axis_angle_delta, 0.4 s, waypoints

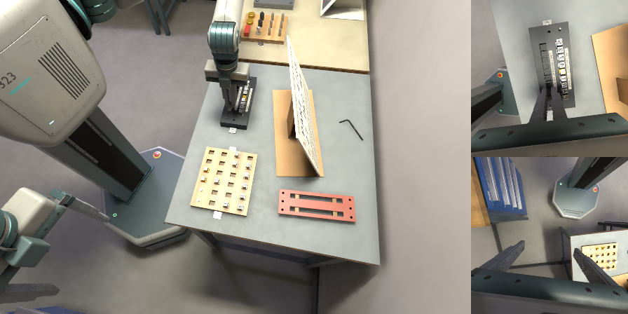R 393 -261 1074, 0 0 -100, 0 100 0, 128. L 404 315 858, 0 0 -100, 97 26 0, 11. Base. Camera 701 -162 1540, -24 38 -89, 89 44 -5

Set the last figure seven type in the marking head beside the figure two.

right position: 0.0 0.0 0.0
left position: 0.0 0.0 -1.2; rotation: 0.94 0.01 0.34 0.3; gripper: 0.8
base: 0.0 0.0 0.0
